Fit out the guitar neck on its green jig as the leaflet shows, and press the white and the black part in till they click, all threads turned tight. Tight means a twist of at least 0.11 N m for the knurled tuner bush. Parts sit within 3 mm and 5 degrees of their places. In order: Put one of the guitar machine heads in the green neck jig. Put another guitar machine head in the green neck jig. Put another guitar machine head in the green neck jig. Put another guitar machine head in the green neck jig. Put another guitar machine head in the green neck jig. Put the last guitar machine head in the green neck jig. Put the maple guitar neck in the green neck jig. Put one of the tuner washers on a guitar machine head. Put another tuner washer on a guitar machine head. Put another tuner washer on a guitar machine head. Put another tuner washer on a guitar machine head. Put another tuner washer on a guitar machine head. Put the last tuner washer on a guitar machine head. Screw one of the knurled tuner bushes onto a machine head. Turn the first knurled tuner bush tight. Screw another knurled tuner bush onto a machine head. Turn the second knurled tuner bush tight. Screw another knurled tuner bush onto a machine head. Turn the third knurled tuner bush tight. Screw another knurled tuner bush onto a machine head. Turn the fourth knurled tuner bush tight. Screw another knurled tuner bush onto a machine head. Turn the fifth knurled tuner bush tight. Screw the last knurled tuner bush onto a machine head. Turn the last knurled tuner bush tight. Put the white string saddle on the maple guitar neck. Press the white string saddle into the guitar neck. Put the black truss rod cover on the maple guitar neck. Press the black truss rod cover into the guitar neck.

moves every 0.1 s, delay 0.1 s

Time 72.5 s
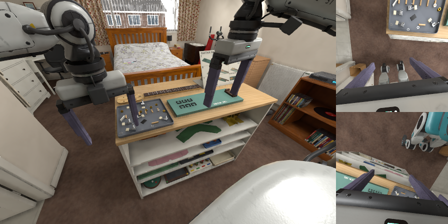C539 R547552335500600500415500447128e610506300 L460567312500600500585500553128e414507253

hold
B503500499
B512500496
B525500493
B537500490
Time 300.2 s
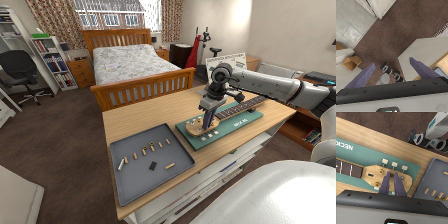C539 R549603351500600500409500457015e611541309 L384569264500600500518500598128e378516191

R500500500500558500500
R500500500500558500500
R500500500500558500500
R500500500500558500500e501497500
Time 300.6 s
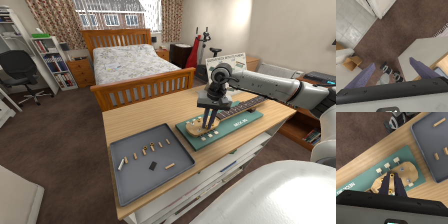C539 R549603351500600500409500542015e611542309 L384569264500600500518500598128e378516191

R500500500500558501500
R500500500500559501500
R500500500500559500500
R499500500500558500500
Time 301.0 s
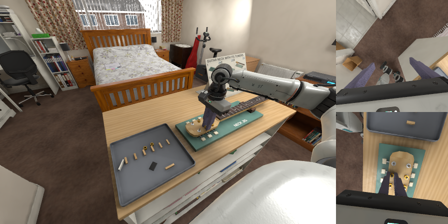C539 R549604351500600500475500597015e611541309 L384570264500600500518500598128e378517191

R499500500500558500500
R500500500500558501500
R500500500500558501500
R500500500500558500500
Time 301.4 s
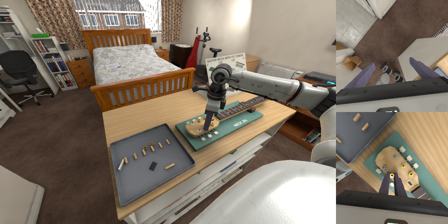C539 R549604351500600500558500581015e611542309 L384570264500600500518500598128e378517191

R499500501500559500500
R500500501500559500500
R500500501500558500500
R500500501500558500500
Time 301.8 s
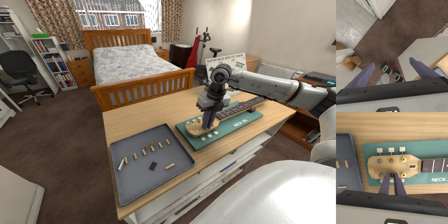C539 R549604351500600499600500507015e611542309 L384570264500600500518500598128e378517191

R500501501501558500500e501496499 Le501500500
R500501501501558500500
R500500501500559500500
R500501501500559500500
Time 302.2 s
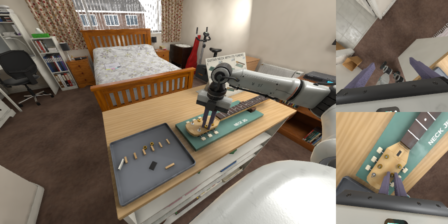C539 R549603351500600500569500428015e611541309 L384569264500600500518500598128e378516191

R500501501501558500500
R500501501501558500500
R500501501500555500510
R500500501500539500500
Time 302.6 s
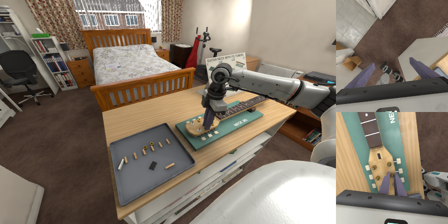C539 R549603351500600500490500400015e611541309 L384569264500600500518500598128e378516191

hold
R500500500500483500500
R500500500500456500500
R500500500500443500500
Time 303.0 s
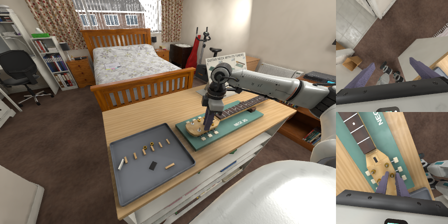C539 R549603351500600500507500400025e611541309 L384569264500600500518500598128e378516191

R500500500500441500500
R500501499500441500500
R500501499500441500500
R501500500501441500500
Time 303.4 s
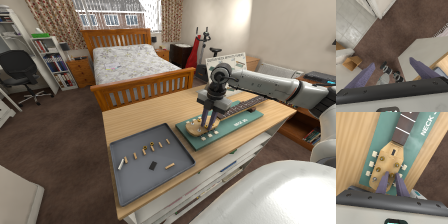C539 R549603351500600500582500443025e611541309 L384569264500600500518500598128e378516191

R500499500500441500500
R500500500500441500500e501496501
R500501500500441500500
R500500500500441500500
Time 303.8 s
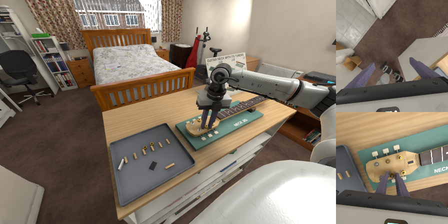C539 R549603351500600500596500528025e611540309 L384569264500600500518500598128e378516191

R500500500500441500500
R500500501500441500500
R500500500500441500500
R500500500500441500500
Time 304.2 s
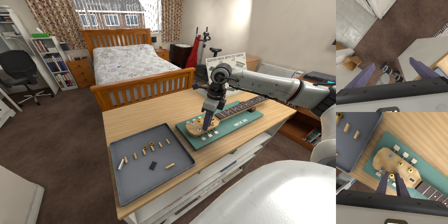C539 R549603351500600500539500592025e611541309 L384569264500600500518500598128e378516191

R500500500500441500500
R500500500500441500500
R500500500500441500500
R500500500500441500500
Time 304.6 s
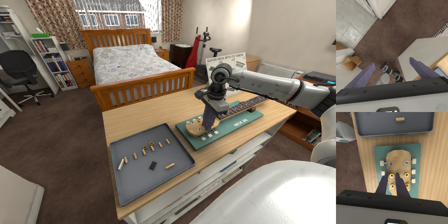C539 R549603351500600500453500588025e611541309 L384569264500600500518500598128e378516191

R500500500500441500500
R500500500500441500500
R500500500500444500475
R500500500500461499500
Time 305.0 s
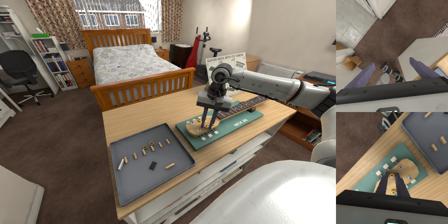C539 R549603351499600500402499520025e611541309 L384569264500600500518500598128e378516191

R500500500500479499500
R500500500500492500500
hold
R500500500500500500500
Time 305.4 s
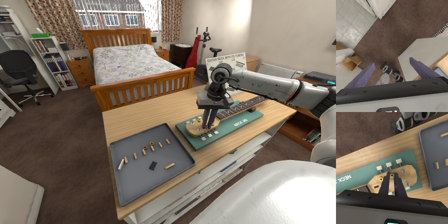C539 R549603351500600500400500501014e611541309 L384569264500600500518500598128e378516191

hold
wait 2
R500500500500520500500
R500500500500541500500
R500500500500548500500e502497500
